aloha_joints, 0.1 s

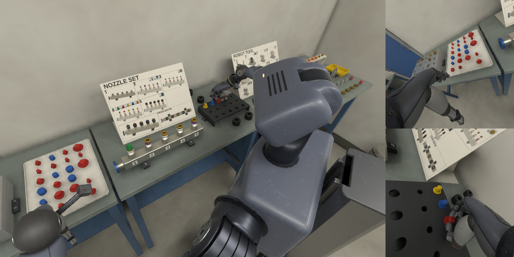R joints 74 93 -87 92 108 -43 -29, 467 -532 39, 0 0 -100, 94 33 0, 5, tips 18 31 106, 18 59 107, 6 44 73, -10 40 65, -21 39 58. L joints 23 65 4 121 63 -93 26, 471 389 168, 0 0 -100, -100 0 0, 96, tips 15 12 123, 21 -106 124, 4 -106 125, -13 -107 122, -28 -104 102. Torso joints 644. Base. Camera 56 359 761, 39 -60 -70, -83 -56 1
[0.399, 1.130, 0.071, 2.110, 1.106, -1.629, 0.455, 1.00, 0.015, 0.012, 0.123, 0.021, -0.106, 0.124, 0.004, -0.106, 0.125, -0.013, -0.107, 0.122, -0.028, -0.104, 0.102, 1.287, 1.626, -1.518, 1.609, 1.887, -0.749, -0.514, 0.05, 0.018, 0.031, 0.106, 0.018, 0.059, 0.107, 0.006, 0.044, 0.073, -0.010, 0.040, 0.065, -0.021, 0.039, 0.058, 0.644, 0.000, 0.000, 0.000]

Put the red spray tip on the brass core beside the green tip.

[0.399, 1.130, 0.072, 2.109, 1.106, -1.628, 0.454, 1.00, 0.015, 0.012, 0.123, 0.021, -0.106, 0.124, 0.004, -0.106, 0.125, -0.013, -0.107, 0.122, -0.028, -0.104, 0.102, 1.289, 1.627, -1.514, 1.610, 1.885, -0.755, -0.511, 0.00, 0.018, 0.035, 0.105, 0.019, 0.055, 0.107, 0.006, 0.043, 0.070, -0.010, 0.040, 0.062, -0.020, 0.039, 0.056, 0.644, 0.000, 0.000, 0.000]
